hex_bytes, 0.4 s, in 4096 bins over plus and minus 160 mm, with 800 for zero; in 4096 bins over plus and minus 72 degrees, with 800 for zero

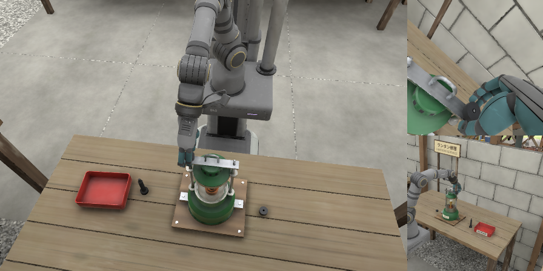R -45 579 372, 0 100 2, -27 2 -96, 32, tips 12 17 104, 18 61 106, 4 62 105. Base. Camera 868, -2 80 60, 100 2 0

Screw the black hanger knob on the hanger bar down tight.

8017F47F67F77F32E99B5800800800800800800800800800800800800
